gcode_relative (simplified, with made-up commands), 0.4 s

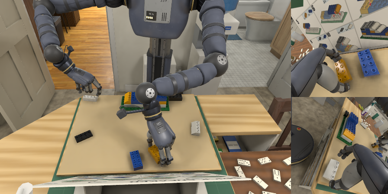R 406 -263 60, 0 -1 -100, -8 100 -1, 71, tips 15 4 124, 24 90 125, 6 90 125, -10 40 66, -21 39 60. L 645 97 31, 0 0 -100, -73 -68 0, 71, tips 15 -4 124, 24 -89 126, 6 -90 125, -10 -40 66, -22 -39 60. Base. Camera 1032 123 618, -75 -14 -65, -20 98 2

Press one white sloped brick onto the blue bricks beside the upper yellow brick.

T2 G91 G1 X-1.0 Y-0.4 Z-0.5 A0.0 B0.0 C0.0 S61.5
T2 M100 (thumb) 0.1 -5.7 0.0
T2 M100 (index) 0.0 3.9 -0.3
T2 M100 (middle) 0.0 5.2 0.0
